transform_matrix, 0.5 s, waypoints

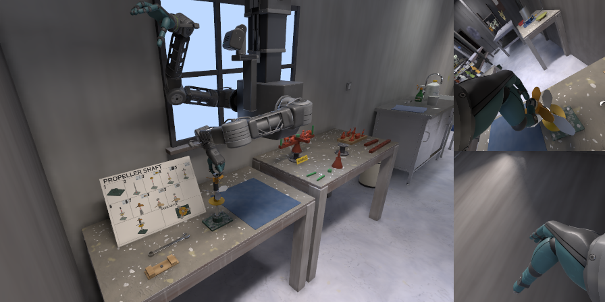R 566 4 936, 70 42 -58, 56 18 81, 96, tips 15 -12 123, 21 106 124, 4 106 125, -13 107 122. L 311 -23 275, -1 -1 -100, 8 -100 1, 8, tips 19 -30 107, 18 -61 108, 7 -45 63, -10 -42 56. Base. Camera 920 897 851, -55 -75 -37, -80 60 -3
right matrix: -0.441 0.556 0.705 0.566 0.892 0.180 0.415 0.004 0.104 0.811 -0.575 0.936; gripper: 0.096; thumb: 0.015 -0.012 0.123; index: 0.021 0.106 0.124; middle: 0.004 0.106 0.125; ring: -0.013 0.107 0.122
left matrix: 0.996 0.084 -0.007 0.311 0.084 -0.996 -0.009 -0.023 -0.008 0.009 -1.000 0.275; gripper: 0.008; thumb: 0.019 -0.030 0.107; index: 0.018 -0.061 0.108; middle: 0.007 -0.045 0.063; ring: -0.010 -0.042 0.056
base: 0.000 0.000 0.000

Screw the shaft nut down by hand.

right matrix: -0.441 0.556 0.705 0.566 0.892 0.180 0.415 0.004 0.104 0.812 -0.575 0.936
left matrix: 0.575 0.818 -0.001 0.311 0.818 -0.575 -0.015 -0.025 -0.013 0.007 -1.000 0.275; gripper: 0.012; thumb: 0.018 -0.028 0.106; index: 0.017 -0.067 0.108; middle: 0.006 -0.043 0.073; ring: -0.010 -0.040 0.065
